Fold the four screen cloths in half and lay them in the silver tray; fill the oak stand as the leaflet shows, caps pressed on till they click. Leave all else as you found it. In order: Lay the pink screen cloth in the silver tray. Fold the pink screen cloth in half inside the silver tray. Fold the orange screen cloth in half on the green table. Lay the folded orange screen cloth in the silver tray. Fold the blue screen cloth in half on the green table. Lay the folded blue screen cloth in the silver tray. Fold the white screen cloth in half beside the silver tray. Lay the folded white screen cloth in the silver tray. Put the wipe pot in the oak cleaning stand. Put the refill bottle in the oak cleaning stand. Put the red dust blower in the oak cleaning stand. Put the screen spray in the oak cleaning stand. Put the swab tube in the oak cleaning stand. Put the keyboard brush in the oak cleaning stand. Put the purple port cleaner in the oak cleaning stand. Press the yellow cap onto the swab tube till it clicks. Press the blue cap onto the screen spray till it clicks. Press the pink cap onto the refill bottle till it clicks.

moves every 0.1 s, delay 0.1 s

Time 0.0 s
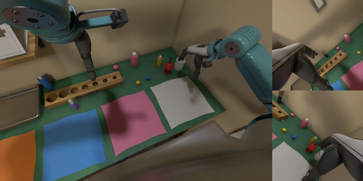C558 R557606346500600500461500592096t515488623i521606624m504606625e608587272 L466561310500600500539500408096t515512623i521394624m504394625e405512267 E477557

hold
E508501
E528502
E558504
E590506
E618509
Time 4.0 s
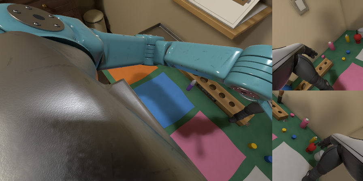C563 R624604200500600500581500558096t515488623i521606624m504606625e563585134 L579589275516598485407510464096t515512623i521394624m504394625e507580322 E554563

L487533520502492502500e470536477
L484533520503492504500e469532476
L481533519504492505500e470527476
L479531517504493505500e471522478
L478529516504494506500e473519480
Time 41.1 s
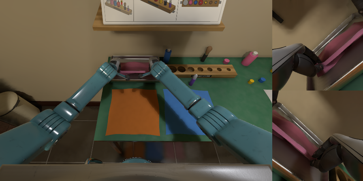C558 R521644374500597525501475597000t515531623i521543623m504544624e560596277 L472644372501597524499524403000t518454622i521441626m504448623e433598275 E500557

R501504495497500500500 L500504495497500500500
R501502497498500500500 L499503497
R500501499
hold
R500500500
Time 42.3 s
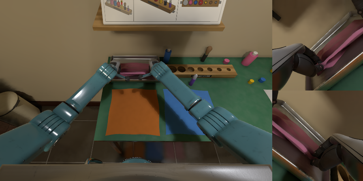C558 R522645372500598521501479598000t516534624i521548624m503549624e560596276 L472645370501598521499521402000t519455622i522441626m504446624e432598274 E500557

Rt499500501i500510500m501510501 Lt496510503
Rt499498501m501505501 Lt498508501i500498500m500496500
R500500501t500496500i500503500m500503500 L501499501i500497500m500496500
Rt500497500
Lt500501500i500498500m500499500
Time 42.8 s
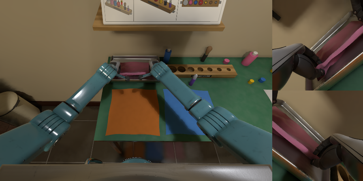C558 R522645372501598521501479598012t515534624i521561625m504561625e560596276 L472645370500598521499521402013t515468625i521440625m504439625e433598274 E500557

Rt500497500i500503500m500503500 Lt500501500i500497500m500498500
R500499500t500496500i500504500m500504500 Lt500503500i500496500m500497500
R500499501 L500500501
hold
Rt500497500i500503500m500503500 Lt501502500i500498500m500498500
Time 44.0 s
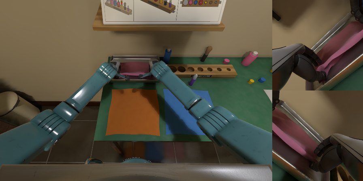C558 R522645372500598521501479598028t515525624i521569625m504569625e560596277 L472645371501598521499521402028t515475624i521432626m504432625e433598275 E500557

R500494499t500497500i500502500m500503500 L500495500t500502500i500498500
R500491499501500500500 L500491499501500500500t500502500i500498500m500498500
R500489499502500500500t501497500i500503500m500503500 L500488498t500502500i500498500
R500486499502500500500 L500486498502500500500t500503500i500498500m500498500
R500485498t500497500i500503500m500502500 L500485498i500498500
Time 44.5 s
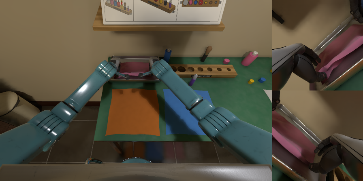C558 R522641372500597523501477597035t515522624i521572625m504572625e561597276 L472641370501597522499522403034t515477624i521429626m504429625e432598274 E500557

R500485498501500500500t500498500m500502500 L500485498501500500500t500503500i500497500m500497500
R500486497t500497500i500503500m500503500 L500486497i500498500m500498500
R500487494 L500488495t500503500i500497500m500497500
R500488491t500497500i500502500m500503500 L500488491
R500489487i500502500e509502495 L499488486t500503500i500497500m500497500e491502495
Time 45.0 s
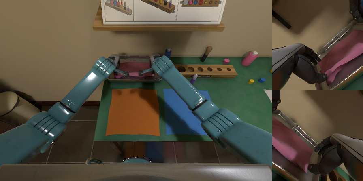C558 R522633370500597524501476597043t515518624i521576625m504576625e564597275 L472633368501597524499524403041t515481624i521425626m504425626e430598273 E500557

R500488483499500500500t500497500i500502500m500502500e510503494 L499488483499500500500
R500488480498500500500i500502500m500502500e513502495 L500488481t500503500i500497500m500497500
R499489479t500497500i500503500m500502500e515500497 L500489479498500500500i500498500
R500491480498500500500m500502500e513500496 L500490480t500503500i500497500m500497500
R500492482t500498500i500502500m500502500e508502495 L500492482498500500500
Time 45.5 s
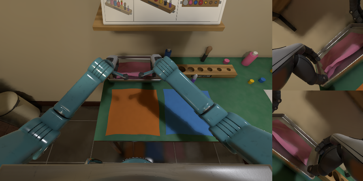C558 R521627360500597522501478597050t515515624i521579625m504579625e570598272 L472627358501597522499522403049t515485624i521421626m504421626e425600269 E500557

R499494486t500497500i500502500m500503500 L500495486t500503500i500497500m500497500
R500496491m500502500 L500497491
R500498496499500500500 L500498496m500499500
hold
hold
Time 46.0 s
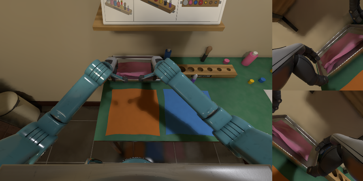C558 R521625354500598521501479598055t515512624i521581625m504582625e572599270 L472625353501598521499521402055t515488624i521418626m504418626e423602267 E500557

hold
B504500500
B515500500
B525500500
B526500500
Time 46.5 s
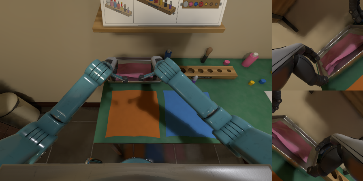C558 R521624355500598521501479598055t515512624i521581625m504582625e572599270 L472624353501598521499521402055t515488624i521418626m504418626e423602266 E500557

B516501500
hold
hold
hold
hold
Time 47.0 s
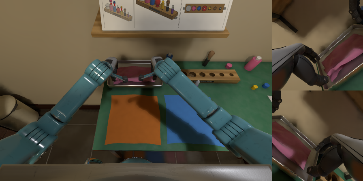C558 R521624355500598521501479598055t515512624i521581625m504582625e572599271 L472625353501598521499521402055t515488624i521418626m504418626e423601267 E500557

hold
hold
R500503501499500500500t500501500i500499500m500499500 L500503502499500500500t501498500i500501500m500501500
R499506503498500500500t500503500i500498500m500498500 L499506505498500500500i500503500m500503500
R498509504497500500500t501505500i500497500m500499500 L498509507496500500500t501496500m500502500
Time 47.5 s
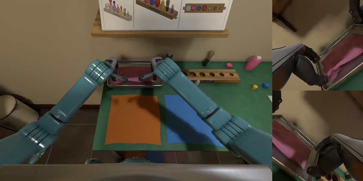C558 R521626355500598520501480598054t515512624i521581625m504581625e572599271 L472626354501598520499520402054t515487624i521419626m504419626e423601267 E500557

R498511505496500500500t500502500m500498500 L498511508495500500500t500498500m500502500
R498512506495500500500t500503500i500498500 L498513510495500500500t500497500i500502500m500502500
R498513507495500500500t501508500i499495500m500496500 L497513511495500500500t500492499i500506499m500504499
R498514506495500500500t500501500i500499500m500499500 L497514510495500500500t500498500i500502500m500501500
R498513506495500500500t500505500i500496500m500497500 L498513510495500500500t500494499i500505499m500503499
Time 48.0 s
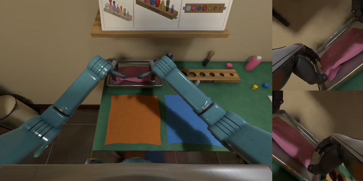C558 R520632357500599511501489599043t516519624i521576625m504578625e569598273 L471632358501599511499511401042t515481624i521424625m504423625e426599271 E500557

R498512505495500500500t500499500i500500501 L498512509496500500500t500502500i500500501m500501500
R498510504496500500500t500501500i500499500 L498510508497500500500t500501500i500501500m500502500
R499507503497500500500t500502500i500498500 L498508505497500500500t500499500i500501500
R499505503t500499500i500499500m500499500 L499504503t500500501i500501500
Rt500499500 L500502502m500501500
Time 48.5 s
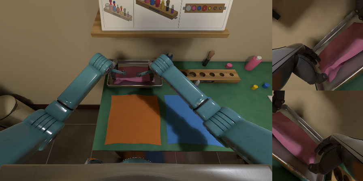C558 R519637359500600504501496600039t515520624i521574625m504576625e565596276 L470638362500600504499504400039t515480624i521426625m504425625e428597275 E500557

Lt500501500i500499500
hold
hold
R500502500t500501500i500499500m500498500 L501502499
R499504500t500504500i500496500m500499500 L501504499t500496500i500503500m500501500
R499506499t500502500i500498500m500498500 L501506498499500501500t500498500i500502500m500502500
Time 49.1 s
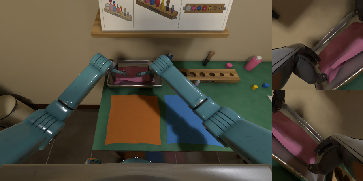C558 R519638360500600504501496600039t515520624i521573626m504574625e565596276 L470638362501600504499504400040t515480624i521426625m504426625e428597275 E500557

R499507499501500500500t500504500i500497500 L501507498t500495500i500503500
R499508500t500510498i500493498m500496499 L501507498500500500500t500499500
R499508500t500501500i500498500m500499500 L500508499t500496500i500503500m500501500
R499508500501500500500i500502500m500499500 L499508500t500501500i499500500
R500509500 L500508500i500499500
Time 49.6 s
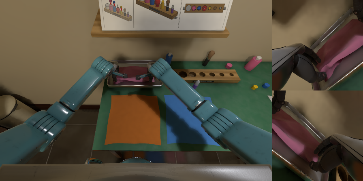C558 R519642360500600505501495600029t515526624i521568625m504571625e564597275 L470642361500600504499504400032t516476624i521430625m504428625e429598274 E500557

R500509500 L500507499i500499500
R500509499 L500507499
R499507499 L500506500
R500505500t500502500i500498500m500498500 L500504500t500498500i500503500m500502500
Rt500505500i500496500m500496500 L500502500t500496500i500505500m500504500
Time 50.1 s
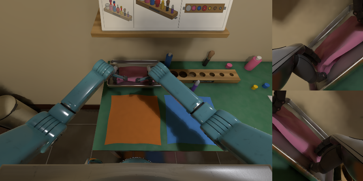C558 R518646360500600506501494600033t515523624i521571625m504571625e563598274 L470646361500600504499504400034t515477624i521429625m504428625e430598274 E500557

R500503501t500505500i500496500m500496500 Lt500496500i500505500m500504500
R500503502t500505500i500496500m500496500 Lt500496500i500505500m500504500
R501503502501500500500t500505500i500496500m500496500 Lt500496500i500505500m500504500
R501503502i500496500m500496500 Li500505500m500504500
R501503503t500505500i500496500m500496500 Lt499496500i500505500m500504500
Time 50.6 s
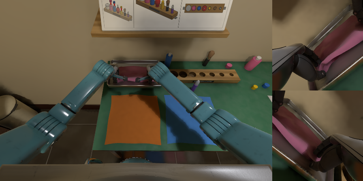C558 R518646360500600506501494600022t515527625i521564625m504564625e563598275 L470646361500600504499504400021t516471624i521437625m504435625e430598274 E500557

R501503503t500506500i500495500m500496500 Li500505500m500504500
R501503503i500495500m500496500 Lt500496500i500505500m500504500
R501503503t500506499i500495500m500496500 Lt500496500i500506500m500504500
Rt500507499i500495500m500496500 Lt500496500i500506500m500505500
R501503502i500495500m500496500 Lt500496500i500506499m500505500
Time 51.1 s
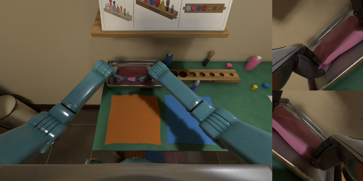C558 R518646362500600506501494600010t515533624i521557625m504558625e562597276 L470646361500600504499504400008t515466624i521445626m504441625e430598274 E500557

Ri500495500m500496500 Lt500496500i500507499m500505500
Rt500504500i500494499m500495500 Lt500495500m500505500
Ri500494499m500495500 Lt500495500i500505499m500505500
Rt501505500i500495499m500495500 Lt500493500m500505500
Rt501506500i500496499m500495500 Lt500497499m500505500
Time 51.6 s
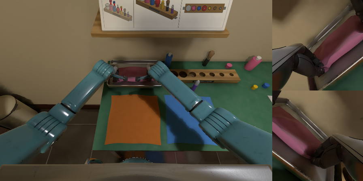C558 R518646362500600507501493600000t515537625i521551626m504552625e562597276 L470646361500600504499504400000t515463625i522450626m504448626e430598274 E500557

Rt501507500m500495500 Lt501489496i499507497m500503498
Rt502516495i498490496m501495498 Lt502475490i497516493m501507496
Rt504530487i497480491m501490494 Lt504463483i496524488m501510494
Rt506540479i496473486m501487492 Lt505461480i494525487m501511494
hold
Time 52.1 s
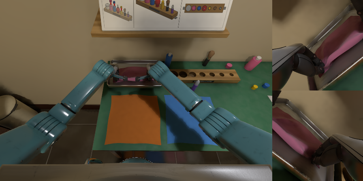C558 R518646362500600507501493600000t514538626i521549625m504548626e562597276 L470646361500600504499504400000t515462625i523451625m505452625e430598274 E500557

Rt506539479 Lt505461480i495525486
Rm501487492
Lt506460480
hold
hold
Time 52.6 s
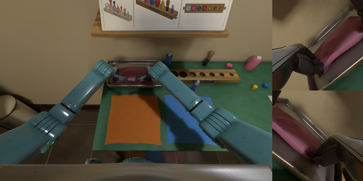C558 R518646362500600507501493600000t514539625i522548625m503548625e562597276 L470646361500600504499504400000t514460625i522450626m503454624e430598274 E500557

R502499500 L500497500501500500500
R502494499501500500500 L500493500502500500500
R502488499502500500500 L500488500503500500500
R501484498502500500500 L500485499503500500500
R500482498503500500500 L500484498503500500500
R500482498503500500500e507499500 L501483498504500500500
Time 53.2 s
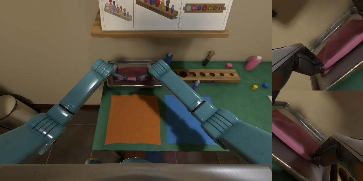C558 R519642361500600509501491600000t513540625i522548625m503548625e564597275 L470641361500600507499507400000t514460625i522449626m503454624e428599272 E500557

R500482497503500500500e507499500 L501483498504500500500
R500482497503500500500e506500499 L501483498504500500500
R501483495504500500500 L500483497505500500500
R501483494505500500500 L500483495506500500500
R501482492506500500500 L501483493506500500500
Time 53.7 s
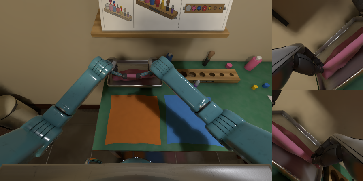C558 R519632360500599515501485599000t513539625i522548625m503548625e567598274 L470632360500599515499515401000t514460625i522449626m503454624e426600270 E500557

R500481490507500499500 L501483491507500500500e492503493
R501483488507501499500 L501483490507500500500
R501484488507501500500 L501484489506500500500
R501487488505500500500 L501486488505500500500
R501489488504500500500 L501488488504500500500
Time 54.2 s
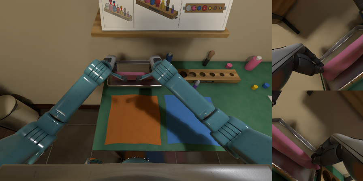C558 R519622355500596527502473596000t513539625i522548625m503548625e571600269 L471623355500596527499527404000t514460625i522449626m503454624e423602266 E500557

R500491487503500500500 L501491487503500500500
R500493485502500500500 L501493486502500500500
R501493484 L501493484501500500500
R501494483501500500500 L501494483501500500500
R501495482e507502492 L501494482
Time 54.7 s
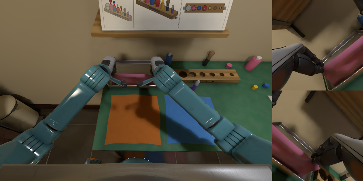C558 R520617347500595532501468595000t513539625i522547625m503548625e574602265 L471618348501595532499532405000t514460625i522449626m503454624e421604261 E500557

R501495482501500500500e507502492 L501496482501500500500
R501495484e505502493 L501496484
R501497486 L501497486
R500498490 L501498490
R500499494 L500499493
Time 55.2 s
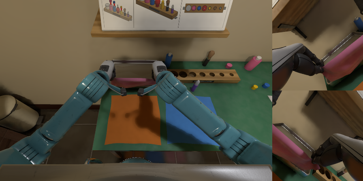C558 R520615339500594534501466594000t513539625i522547625m503548625e577604260 L472615339501594534499534406000t514460625i522449626m503454624e419605256 E500557

R500500497
R500500499501500500500 L500499499
hold
L500500500501500500500
hold
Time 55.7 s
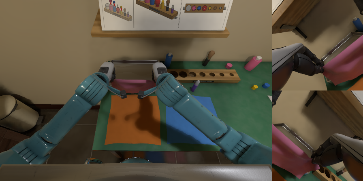C558 R520615337500594535501465594000t513539625i522547625m503548625e577604259 L472615337501594534499534406000t514460625i522449626m503454624e419606255 E500557

L500500500
hold
hold
hold
hold
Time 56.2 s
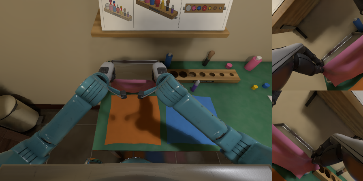C558 R520615337500594535501465594000t513539625i522547625m503548625e577604259 L472615338501594534499534406000t514460625i522449626m503454624e419606255 E500557

hold
hold
hold
hold
hold
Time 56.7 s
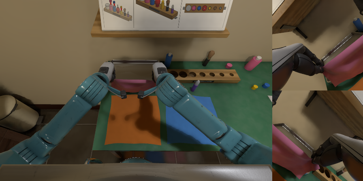C558 R520615337500594535501465594000t513539625i522547625m503548625e577604259 L472615338501594534499534406000t514460625i522449626m503454624e419606255 E500557

hold
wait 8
R501503501 L500503502
R501507503499500500500 L501507503
R501510505 L502510505499500500500
R501511506499500500500 L502512506
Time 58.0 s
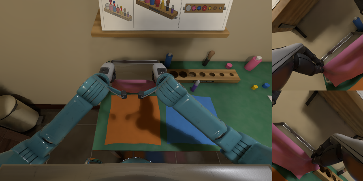C558 R520617338500594534501466594000t513539625i522547625m503548625e577604259 L472616338501594534499534406000t514460625i522449626m503454624e419606255 E500557

R502511507 L501511507499500500500e500499503
R501511507499500500500 L501511507e500498504
R501510509 L501510509499500500500
R500509511499500500500 L501509510
R500509513 L500508512499500500500
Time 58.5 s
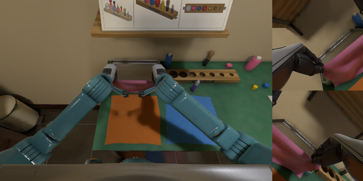C558 R521622342500595532501468595000t513539625i522548625m503548625e577604259 L473622343500595532499532405000t514460625i522449626m503454624e420606256 E500557

R500508514499500500500 L500509514499500500500
R500508515499500500500 L500508516499500500500
R500507516499500500500 L500508517498500500500
R501507517498500500500 L500507517
R500507518 L500507517499500500500
